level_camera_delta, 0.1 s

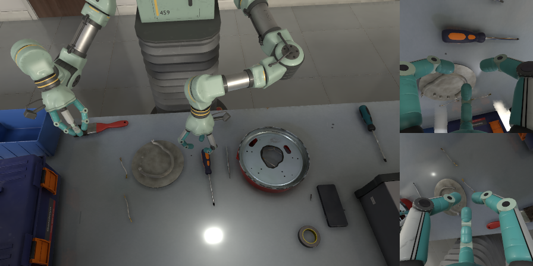R -395 684 454, 26 88 -39, -48 47 74, 20, tips 0 -18 146, 16 9 147, -15 9 147. L -21 806 458, -4 97 -26, 72 -15 -68, 42, tips 0 31 134, 24 -14 131, -24 -14 132. Camera 1664, -2 84 54, 100 2 0

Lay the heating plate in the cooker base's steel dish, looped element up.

R500500500500500500501t500499500i500500500m500500500 L457521490510480501505t500500499i502499501m497498501
